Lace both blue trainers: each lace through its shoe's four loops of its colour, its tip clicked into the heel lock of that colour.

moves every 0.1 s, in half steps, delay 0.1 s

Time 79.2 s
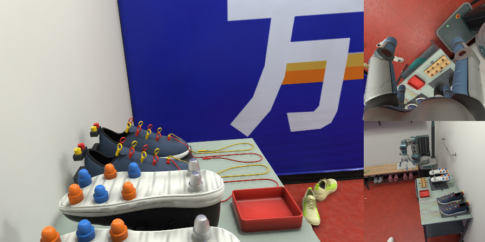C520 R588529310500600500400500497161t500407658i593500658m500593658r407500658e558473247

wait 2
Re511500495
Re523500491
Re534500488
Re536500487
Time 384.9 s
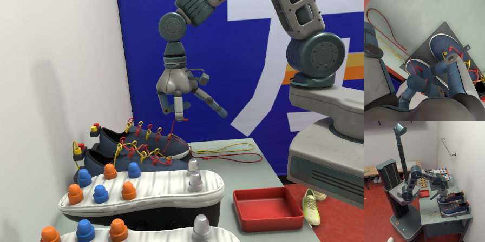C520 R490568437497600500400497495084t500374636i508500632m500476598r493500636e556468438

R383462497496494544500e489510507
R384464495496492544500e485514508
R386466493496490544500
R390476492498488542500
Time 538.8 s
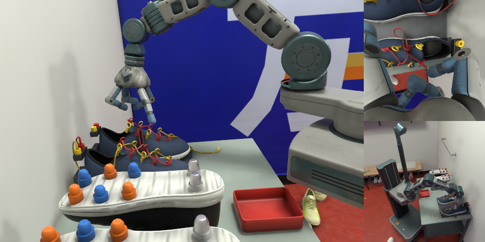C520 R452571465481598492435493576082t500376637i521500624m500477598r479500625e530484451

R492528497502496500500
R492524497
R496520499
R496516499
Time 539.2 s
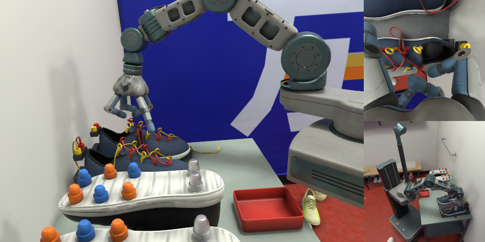C520 R450577465481598493433493574082t500376637i521500624m500477598r479500625e527486451

R498510500
R498506500
hold
hold
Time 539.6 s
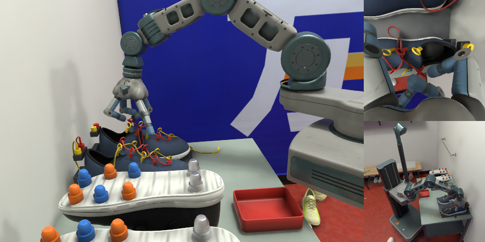C520 R450579465481598493434492574082t500376637i521500624m500477598r479500625e526488451

hold
Ri495500502r505500502
hold
Ri495500502r505500502
Ri495500502r505500502
Ri495500502r505500502
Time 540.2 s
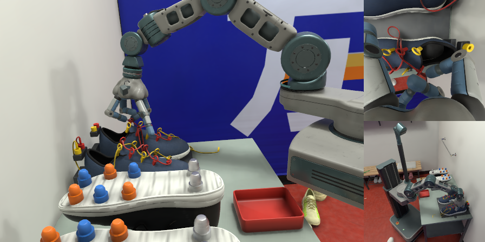C520 R450579465481598493434492574082t500376637i516500626m500477598r484500627e526488451

Ri495500501r505500501
Ri494500500r506500499
Ri494500499r506500498
Ri493500498r507500497
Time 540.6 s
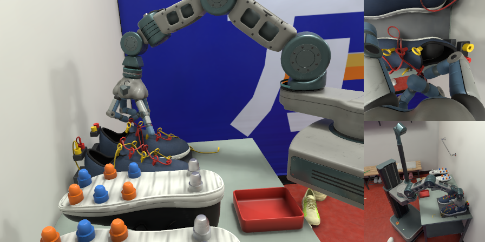C520 R450579465481598493434492574082t500376637i511500628m500477598r489500628e526488451

Ri493500497r507500497
Ri493500496
Ri493500495r507500495
Ri493500494
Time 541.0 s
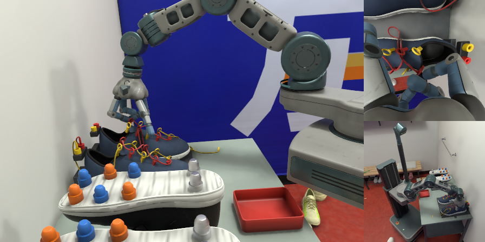C520 R450579465481598493434492574082t500376637i508500629m500477598r492500629e526488451

R500500502
R497500506
R494496513
R491492519
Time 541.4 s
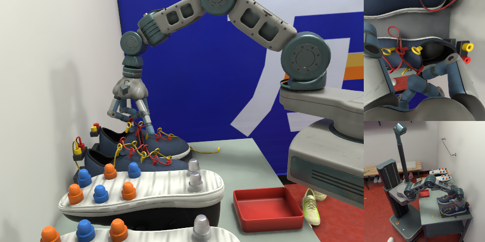C520 R450579465481598493434492574082t500376637i508500629m500477598r492500629e526488451

R495484524
R503476523500504500500
R517464520500514500500
R536454517500524500500e540464501
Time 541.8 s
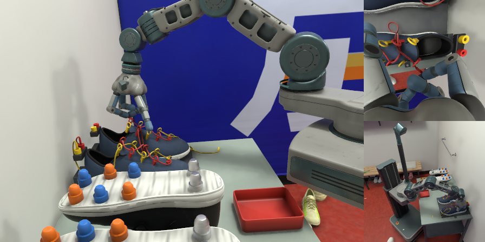C520 R449576469481598493434492575082t500376637i507500629m500477598r492500629e526489453

R553448509500534500500e555452495
R562444506498542498500
R562442504498544498500
R560444506498544498500
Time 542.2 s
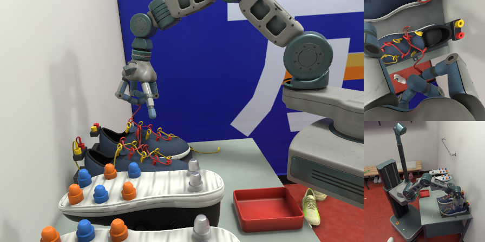C520 R459565472480598497454493588082t500376637i507500629m500477598r492500629e537479452

R555446511496544497500
R548448516496544497500
R540450521496544497500
R537452523498544498500
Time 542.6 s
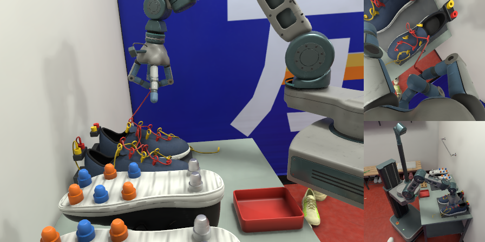C520 R470554475480598502485495599082t500376637i507500629m500477598r492500629e548471449

R537452525498544498500
R537452525498544498500
R535452525496544497500
R535452525496544499500
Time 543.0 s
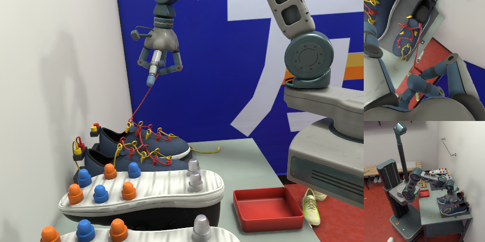C520 R479543480482598507518497598082t500376637i507500629m500477598r492500629e555467447

R533454525498542500500
R533456523498538500500
R524468515498528500500
R515480512500520498500
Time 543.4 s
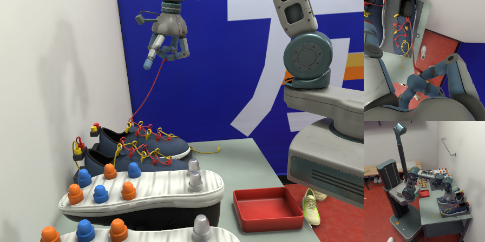C520 R486533485485598509547499588082t500376637i507500629m500477598r492500629e560465446

R507490505500510498500
hold
hold
hold
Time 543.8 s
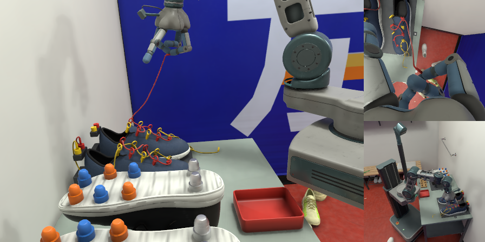C520 R488530487486598510555499583082t500376637i507500629m500477598r492500629e560465445

R498500500
hold
hold
hold
